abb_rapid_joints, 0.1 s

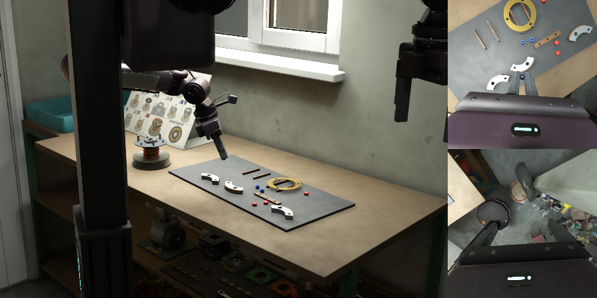R joints 147 4 125 116 31 36 148, 343 -495 1227, 0 0 -100, 0 -100 0, 110. L joints -40 8 26 117 -52 -47 22, 289 312 924, 35 -11 -93, -27 -96 1, 11. Torso joints 940. Base. Camera -236 -1201 1466, 31 90 -31, 94 -33 0
T_ROB_R: MoveAbsJ [146.6,4.2,125.0,116.0,30.9,36.1,148.4], vmax, fine, tool0;
T_ROB_R: g_MoveTo 110.0;
T_ROB_L: MoveAbsJ [-40.0,7.6,26.0,117.0,-52.1,-47.2,21.6], vmax, fine, tool0;
T_ROB_L: g_MoveTo 10.7;
Set_torso [940.1];
Set_base [0.0,0.0,0.0];

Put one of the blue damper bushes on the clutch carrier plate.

T_ROB_L: MoveAbsJ [-41.5,7.2,34.6,118.5,-58.6,-45.7,31.0], vmax, fine, tool0;
T_ROB_L: g_MoveTo 0.0;
Set_base [0.0,-0.1,0.0];
